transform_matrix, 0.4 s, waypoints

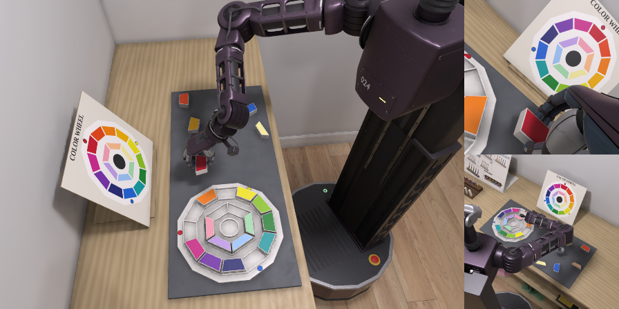R 521 -144 85, -1 0 -100, 94 -34 -1, 27, tips 13 19 104, 20 59 105, 5 58 106, -9 35 47, -18 35 43. Base. Camera 661 407 893, -23 -54 -81, -91 41 -2
matrix: 0.339 0.941 -0.010 0.521 0.941 -0.339 0.002 -0.144 -0.002 -0.010 -1.000 0.085; gripper: 0.027; thumb: 0.013 0.019 0.104; index: 0.020 0.059 0.105; middle: 0.005 0.058 0.106; ring: -0.009 0.035 0.047; little: -0.018 0.035 0.043
base: 0.000 0.000 0.000

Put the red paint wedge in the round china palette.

matrix: 0.331 0.944 0.001 0.605 0.944 -0.331 0.001 -0.020 0.002 0.000 -1.000 0.076; gripper: 0.013; thumb: 0.014 0.031 0.101; index: 0.019 0.053 0.104; middle: 0.005 0.051 0.103
